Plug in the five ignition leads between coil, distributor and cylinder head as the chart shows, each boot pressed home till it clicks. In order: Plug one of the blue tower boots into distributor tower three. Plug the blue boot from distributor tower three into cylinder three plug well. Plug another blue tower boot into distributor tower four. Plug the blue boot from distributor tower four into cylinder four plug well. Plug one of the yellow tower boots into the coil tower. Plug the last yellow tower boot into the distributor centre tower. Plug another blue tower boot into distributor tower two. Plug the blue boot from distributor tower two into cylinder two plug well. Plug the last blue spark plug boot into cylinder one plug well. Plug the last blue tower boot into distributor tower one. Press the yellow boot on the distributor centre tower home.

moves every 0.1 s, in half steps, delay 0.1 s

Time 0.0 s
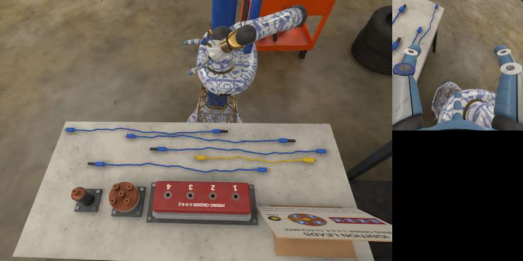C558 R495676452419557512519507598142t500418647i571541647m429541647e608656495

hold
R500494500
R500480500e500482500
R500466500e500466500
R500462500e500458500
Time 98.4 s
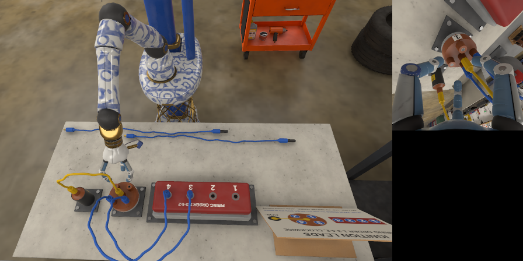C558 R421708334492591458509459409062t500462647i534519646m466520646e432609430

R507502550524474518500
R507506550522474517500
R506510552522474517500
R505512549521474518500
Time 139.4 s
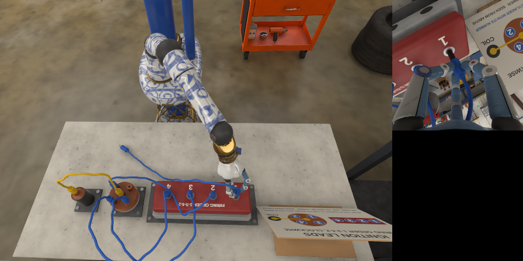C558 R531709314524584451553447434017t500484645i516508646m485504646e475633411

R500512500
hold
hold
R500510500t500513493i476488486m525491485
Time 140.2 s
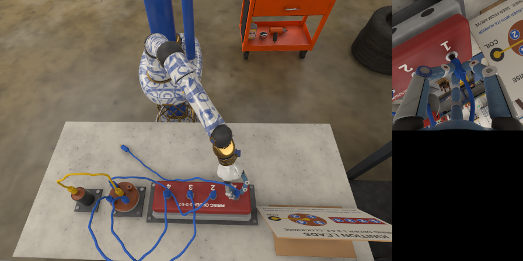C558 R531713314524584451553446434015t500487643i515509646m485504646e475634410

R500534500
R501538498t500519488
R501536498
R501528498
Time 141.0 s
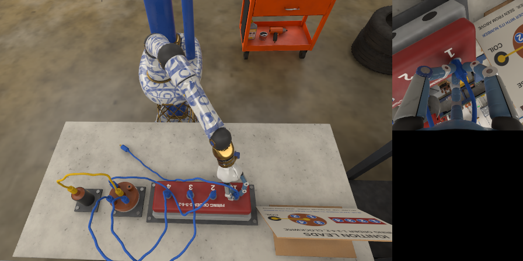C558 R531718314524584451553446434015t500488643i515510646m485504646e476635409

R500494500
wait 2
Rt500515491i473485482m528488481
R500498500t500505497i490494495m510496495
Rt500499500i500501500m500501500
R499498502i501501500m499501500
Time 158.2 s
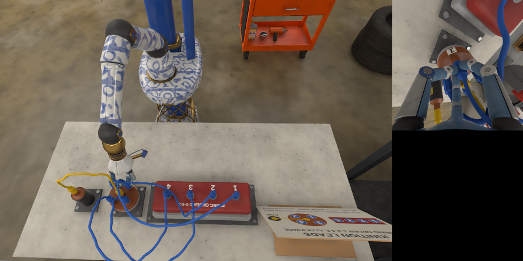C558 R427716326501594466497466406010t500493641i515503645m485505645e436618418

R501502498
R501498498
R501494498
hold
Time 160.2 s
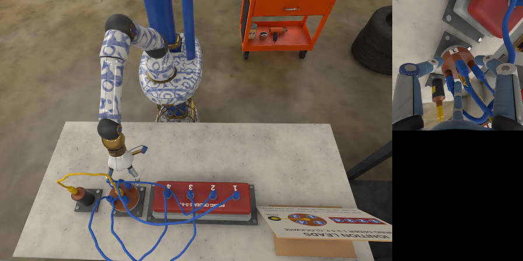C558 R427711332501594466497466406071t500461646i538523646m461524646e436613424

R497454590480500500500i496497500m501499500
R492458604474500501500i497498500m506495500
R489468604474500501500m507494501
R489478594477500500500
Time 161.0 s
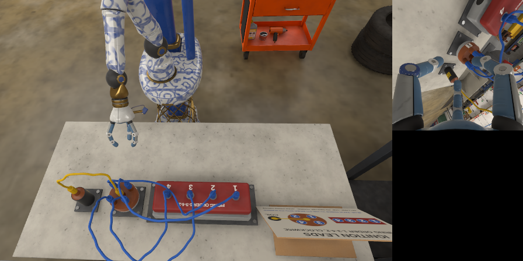C558 R424700366499579439497439421062t500461646i534520646m466519647e433594463

hold
hold
R500500500
hold
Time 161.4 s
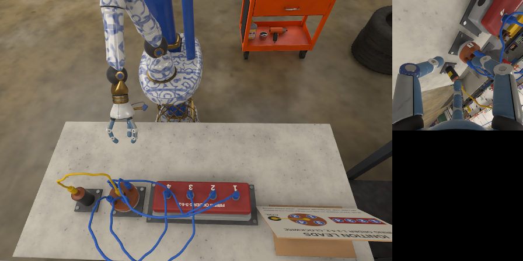C558 R424700367500579439497439421062t500461646i534520646m466519647e432594465

hold
hold
R497502490499492504500t500498500i502500500m498501500
R496506482499486512500t500493500i507503500m494504500
R495508474500478517500t500487500i511506500m489507500
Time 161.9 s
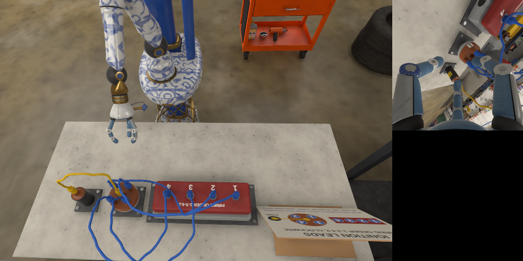C558 R423700367500579439499439421063t500460646i534520646m466520647e431595464

R496510469502474521500t500488500i511507500m489506500
R495512466500472523500
R497514465499470524500
R495514466499470524500
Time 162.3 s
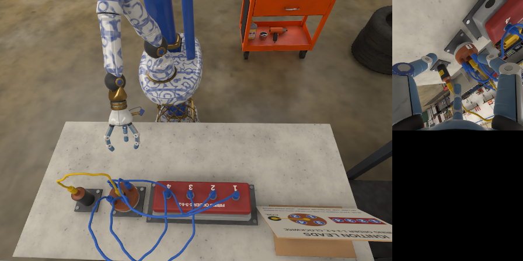C558 R422703360500579439526441423090t500447647i546527646m454526647e429597456

R495514466499470524500
R495516466499472524500
R495516466500472523500
R497516468500470523500
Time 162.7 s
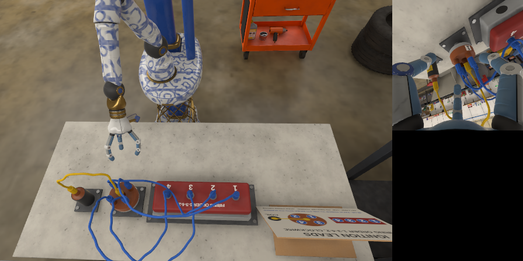C558 R421706352499579439552448432091t500446647i547527646m454526647e427600448

R497516468499470524500
R497518468499472524500
R499518469499472524500
R499518472500474523500
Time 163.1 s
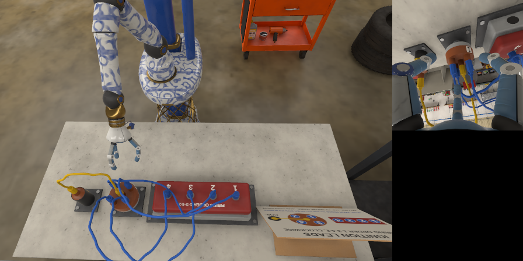C558 R420710345498579439573459446091t500446647i547527646m454526647e426604441

R498516473500476520500
R499518472500486513500
R498518473499494504500
R500512483
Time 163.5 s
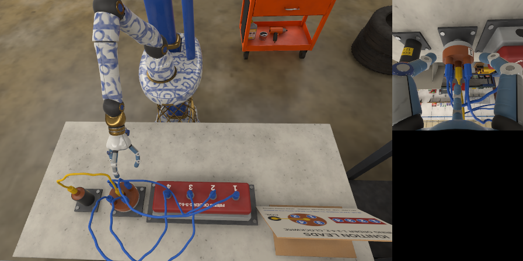C558 R420714339498579439585469457091t500446647i547527646m454526647e426607435

hold
hold
R500498500
R500500497
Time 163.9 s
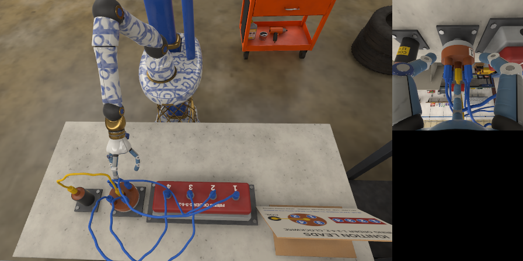C558 R420715338498579438585469457091t500446647i547527646m454526647e426608434

R501502488
R503506480
R502508474
R500510477
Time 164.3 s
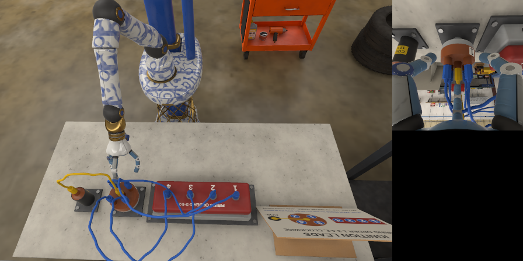C558 R420716335498579438585469457091t500446647i547527646m454526647e426610431

R500508483
R501510488
R500510493
R500512497
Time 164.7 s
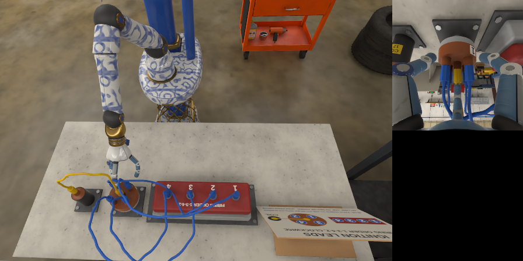C558 R420718331498579439585469457091t500446647i547527646m454526647e426612429

R500514497m499501500
R500514497m498502500
R500514497
Rm498501501
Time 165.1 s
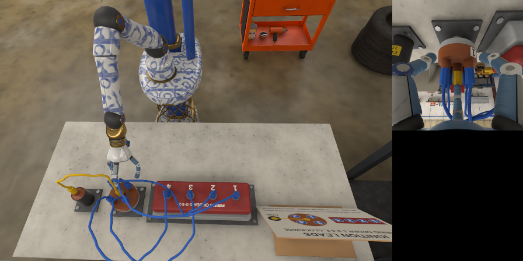C558 R420720331498578437585468458091t500446647i547527646m454527646e426613428

R499510494
hold
hold
R499512494
R499516494
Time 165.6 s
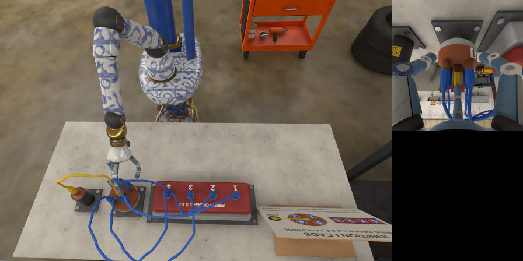C558 R420720331498577437585468458092t500446647i547527646m453527646e425613428

R500520493m499500502
R500522493
Rm501499503
Rm503499503
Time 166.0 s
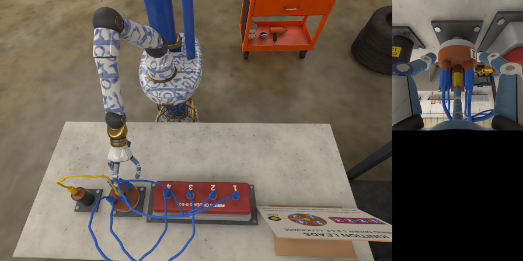C558 R420721332498576435585467459094t500446647i547527646m450528645e425613427

hold
Rm504498503
Rm505498503
R500522490m505497503
R499526492m506497503
R499530492
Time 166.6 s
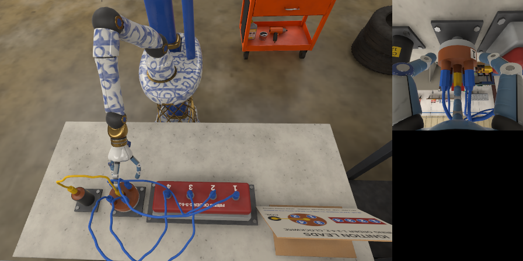C558 R420721332498576435585467459094t500446647i547527646m450529646e424614427

R497532490m508496503
R498532489
Rm511494504
Rm512493504
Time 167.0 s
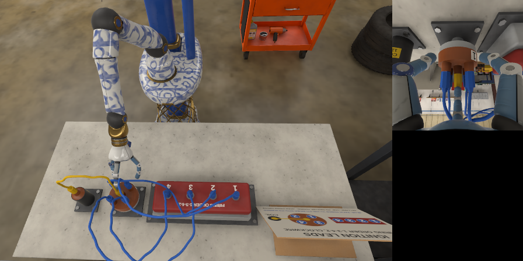C558 R420722332497574433585466459096t500446647i547527646m448531645e424614427

Rm513492504
Rm514491504
R500528490m515490503
R499530494m516490503
R500530497m518489503
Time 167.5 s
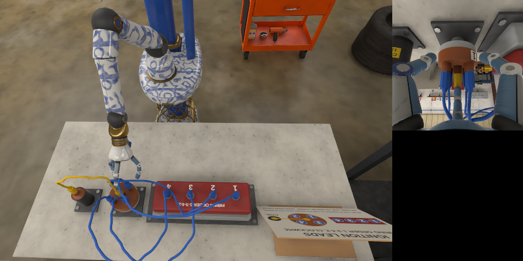C558 R420722332497574433585466460097t500446647i547527646m447531646e423614427

R500530497m519489502
R500528497m522487502
R498528499m524486501
R500528497m525485501
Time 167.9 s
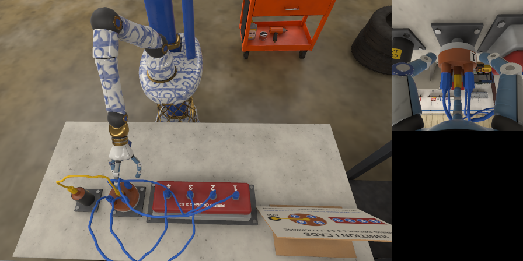C558 R420722333498574433585466460098t500446647i547527646m445532647e423614428

Rm527484500
Rm529483499
Rm530482499
Rm531482498
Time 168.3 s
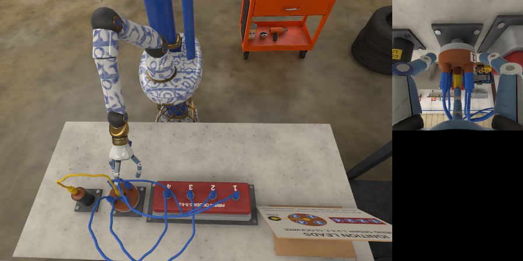C558 R420722333498574433585466460098t500446647i547527646m445531647e423614427

Rm532481497
Rm533481497
Rm534480496
Rm535480496
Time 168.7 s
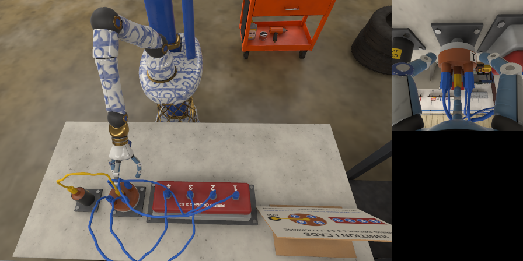C558 R420722333498574433585466460097t500446647i547527646m447530646e423614428

hold
Rm536479495
R500528497m537479495
R500518497m537478494
R500508497m538478494
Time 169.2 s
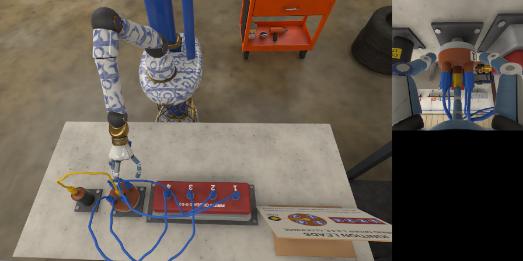C558 R420721333498574433585467460095t500446647i547527646m450529646e424613428

R500496500
R500488507m535480493
R500484520
R500470530m491505502
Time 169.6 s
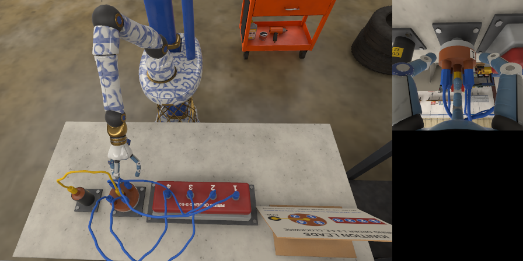C558 R420719333498578437585468458071t500446647i547527646m480511642e425612429

R502466547m474515506
R501464558m473516505
R501460571m483510501
R503454582
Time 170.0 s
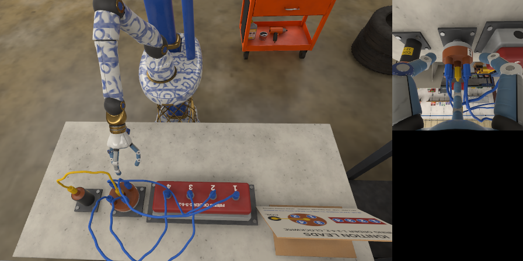C558 R421710346498578438585469457089t500446647i547527646m457525647e427603442

R503456582
R503462572
R502474557
R501482541503498500500
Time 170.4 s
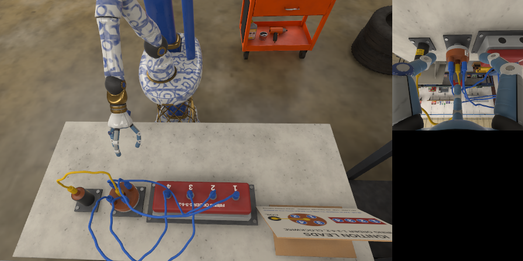C558 R421702361498578438585469457092t500446647i547527646m454527647e428596459

R500492523
R500498507
hold
hold
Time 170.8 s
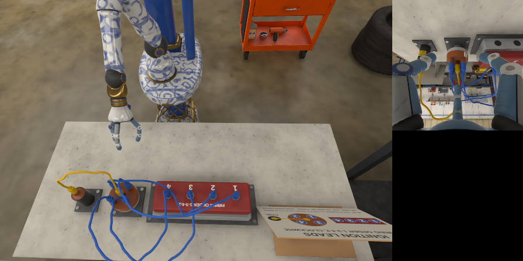C558 R421701364498579439585469458092t500446647i547527646m454527647e429596462

hold
hold
hold
hold
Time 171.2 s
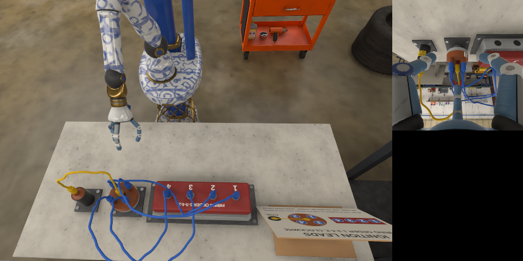C558 R421701364498579439585469458092t500446647i547527646m454527647e428596462

hold
hold
hold
